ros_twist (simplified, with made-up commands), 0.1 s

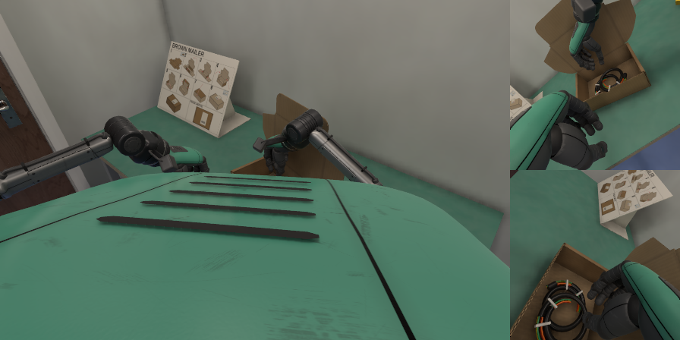R 654 21 122, 1 -1 -100, 85 53 1, 18, tips 15 31 125, 21 64 126, 4 63 126, -12 64 122, -27 65 109. L 500 202 183, -1 -1 -100, -79 61 0, 16, tips 15 -31 124, 21 -62 125, 4 -63 125, -13 -63 122, -27 -65 109. Base. Camera -10 -16 668, 77 11 -63, 11 -99 -5

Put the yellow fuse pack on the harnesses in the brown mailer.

right_twist: {linear: {x: -0.155, y: -0.123, z: 0.128}, angular: {x: 0.01, y: -0.06, z: 0.33}}
right_gripper: {position: 0.039}
right_thumb: {thumb_x: 0.000, thumb_y: -0.053, thumb_z: 0.000}
right_index: {index_x: 0.000, index_y: 0.053, index_z: 0.000}
right_middle: {middle_x: 0.000, middle_y: 0.055, middle_z: 0.000}
right_ring: {ring_x: 0.000, ring_y: 0.055, ring_z: 0.000}
right_little: {little_x: 0.000, little_y: 0.046, little_z: 0.000}
left_twist: {linear: {x: 0.000, y: 0.000, z: 0.000}, angular: {x: 0.00, y: 0.00, z: 0.00}}
left_gripper: {position: 0.016}
left_thumb: {thumb_x: 0.000, thumb_y: 0.000, thumb_z: 0.000}
left_index: {index_x: 0.000, index_y: 0.000, index_z: 0.000}
left_middle: {middle_x: 0.000, middle_y: 0.000, middle_z: 0.000}
left_ring: {ring_x: 0.000, ring_y: 0.000, ring_z: 0.000}
left_little: {little_x: 0.000, little_y: 0.000, little_z: 0.000}
cmd_vel: {linear: {x: 0.000, y: 0.000}, angular: {z: 0.00}}
